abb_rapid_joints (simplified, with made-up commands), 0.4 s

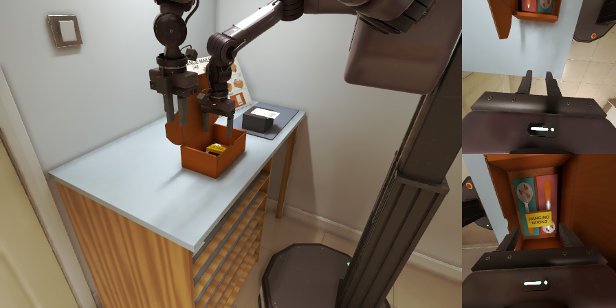R joints 88 -6 -120 63 -62 11 72, 506 47 107, 0 0 -100, 100 0 0, 83. L joints 114 53 -123 101 -74 11 46, 484 292 247, 0 0 -100, -100 0 0, 28. Torso joints 815. Base. Camera 81 774 513, 39 -77 -51, -88 -47 4
T_ROB_R: MoveAbsJ [88.4,-5.7,-120.0,63.3,-62.0,11.3,72.4], v10, fine, tool0;
T_ROB_R: g_MoveTo 83.3;
T_ROB_L: MoveAbsJ [113.7,52.8,-122.7,101.3,-74.0,11.2,46.1], v10, fine, tool0;
T_ROB_L: g_MoveTo 28.1;
Set_torso [815.5];
Set_base [0.0,0.0,0.0];

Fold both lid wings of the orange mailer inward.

T_ROB_R: MoveAbsJ [87.8,-5.9,-120.3,62.9,-61.6,11.2,72.3], v100, fine, tool0;
T_ROB_L: MoveAbsJ [113.1,52.8,-123.1,101.2,-73.3,10.8,46.1], v100, fine, tool0;
Set_torso [854.2];
Set_base [0.0,0.1,0.0];
